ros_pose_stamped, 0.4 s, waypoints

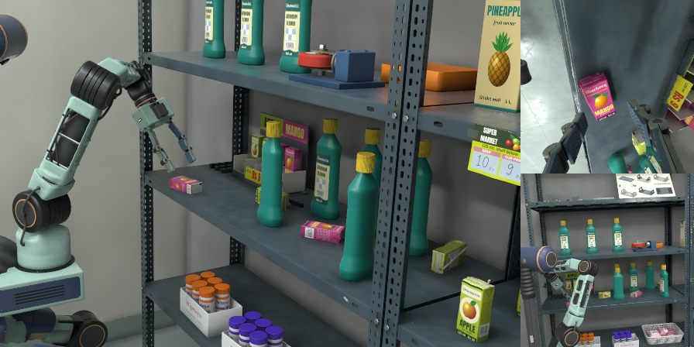R 427 34 82, 33 -46 -82, 94 26 23, 66. Base. Camera -351 -1632 532, 52 82 -25, 85 -53 3
pose: {position: {x: 0.4267, y: 0.0342, z: 0.0823}, orientation: {x: 0.604, y: 0.740, z: -0.077, w: 0.286}}
gripper: {position: 0.0660}
base: {forward: 0.0000, left: 0.0000, turn_left: 0.000}

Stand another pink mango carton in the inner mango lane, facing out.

pose: {position: {x: 0.4317, y: 0.0319, z: 0.0287}, orientation: {x: 0.595, y: 0.765, z: -0.151, w: 0.194}}
